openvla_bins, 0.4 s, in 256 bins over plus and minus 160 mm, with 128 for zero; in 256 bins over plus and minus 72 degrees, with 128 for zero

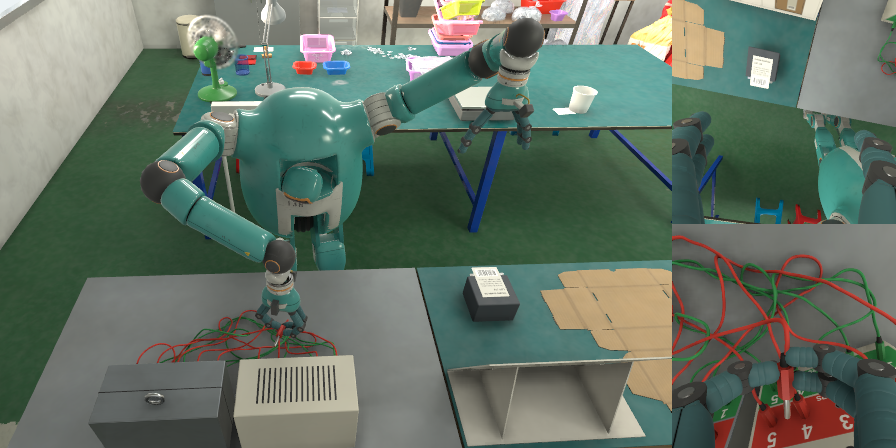R -130 258 1111, -4 80 59, 97 18 -18, 5, tips 0 -12 127, 12 9 130, -12 13 130. L 357 -180 1034, -2 76 65, -98 12 -17, 126, tips 0 75 145, 12 -74 147, -12 -74 147. Base. Camera 1052, 2 -76 -65

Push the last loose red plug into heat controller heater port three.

155 155 129 128 108 111 1 128 128 128 128 128 128 128 128 128 128 128 128 128 128 128 255 128 128 128 128 128 128 128 128 128 128 128 128
